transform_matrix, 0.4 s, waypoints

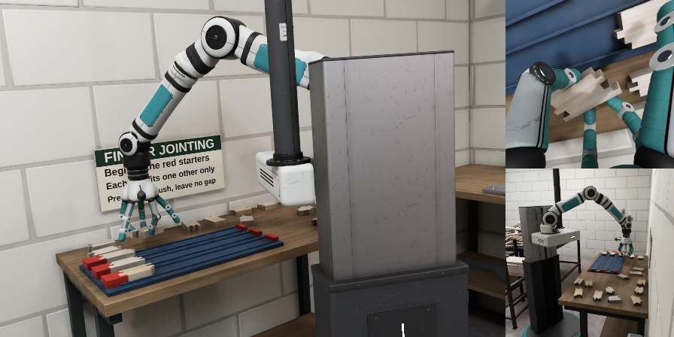R 414 521 70, 1 0 -100, 75 67 1, 47, tips 0 -32 147, 103 -33 137, 18 26 147, -19 26 147, -100 -32 140. Base. Camera -995 413 439, 98 -16 -15, -17 -98 -7
matrix: -0.666 0.746 0.012 0.414 0.746 0.666 0.001 0.521 -0.007 0.010 -1.000 0.070; gripper: 0.047; thumb: 0.000 -0.032 0.147; index: 0.103 -0.033 0.137; middle: 0.018 0.026 0.147; ring: -0.019 0.026 0.147; little: -0.100 -0.032 0.140
base: 0.000 0.000 0.000

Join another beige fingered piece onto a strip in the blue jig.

matrix: -0.472 0.882 0.006 0.318 0.882 0.472 -0.003 0.495 -0.005 0.004 -1.000 0.066; gripper: 0.033; thumb: 0.000 -0.026 0.145; index: 0.101 -0.032 0.139; middle: 0.017 0.022 0.146; ring: -0.017 0.023 0.146; little: -0.100 -0.032 0.139
